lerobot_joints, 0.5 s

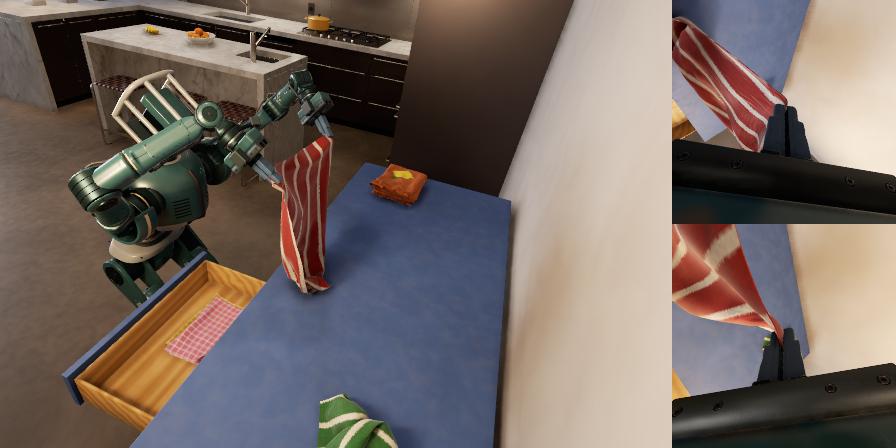R joints 148 34 -103 82 -80 77 -43, 528 -166 1276, 78 9 -62, 62 -1 79, 2. L joints 139 44 -94 82 -67 68 122, 529 167 1275, 69 -47 -55, 62 0 78, 2. Torso joints 261. Base. Camera 938 -928 1761, -25 78 -57, 93 37 10
{"right_j1.pos": 147.9, "right_j2.pos": 34.2, "right_j3.pos": -103.1, "right_j4.pos": 82.2, "right_j5.pos": -80.0, "right_j6.pos": 77.4, "right_j7.pos": -43.2, "right_grip.pos": 2, "left_j1.pos": 139.3, "left_j2.pos": 44.1, "left_j3.pos": -94.4, "left_j4.pos": 81.6, "left_j5.pos": -67.1, "left_j6.pos": 67.8, "left_j7.pos": 121.6, "left_grip.pos": 2, "t1.pos": 261.4, "forward.pos": 0.0, "left.pos": 0.0, "turn_left.pos": 0.0}

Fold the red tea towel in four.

{"right_j1.pos": 148.1, "right_j2.pos": 34.4, "right_j3.pos": -103.6, "right_j4.pos": 82.8, "right_j5.pos": -79.9, "right_j6.pos": 76.9, "right_j7.pos": -43.0, "right_grip.pos": 0, "left_j1.pos": 140.2, "left_j2.pos": 44.4, "left_j3.pos": -96.0, "left_j4.pos": 82.2, "left_j5.pos": -66.4, "left_j6.pos": 66.9, "left_j7.pos": 121.6, "left_grip.pos": 0, "t1.pos": 271.7, "forward.pos": 0.0, "left.pos": -0.2, "turn_left.pos": 0.0}
